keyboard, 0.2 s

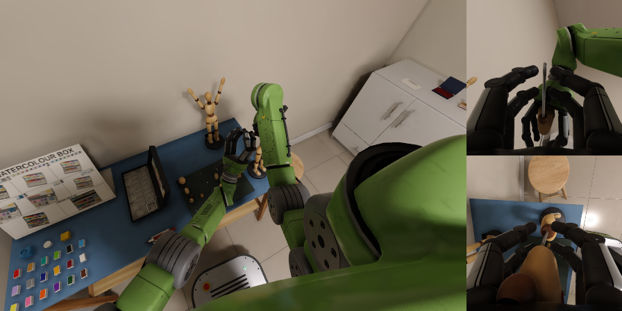R 134 608 513, 14 96 23, 54 12 -83, 19, tips 18 -18 146, 18 17 147, -18 18 146, -18 -17 146. L 38 501 433, 30 -71 63, 75 -24 -62, 16, tips 18 16 146, 18 -16 147, -18 -15 147, -18 15 147. Base. Head -23 56. Camera 1635, 0 83 56, 100 0 0

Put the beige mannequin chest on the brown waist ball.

L> x8 thumb 0 -3 0 index 0 3 0 middle 0 3 0 ring 0 -3 0
